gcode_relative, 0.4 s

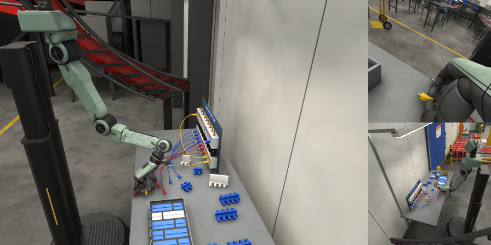R 407 -311 9, 2 -26 -96, -100 -7 0, 0, tips 22 41 129, 25 67 131, 8 53 85, -14 49 75. Base. Camera 387 -1327 885, 19 88 -43, 98 -21 1

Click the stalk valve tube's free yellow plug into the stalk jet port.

G91 G1 X44.3 Y30.6 Z56.2 A-1.4 B-7.0 C10.8 S0.0
M100 (middle) 0.0 0.0 -3.7
M100 (ring) 0.0 1.1 -3.6
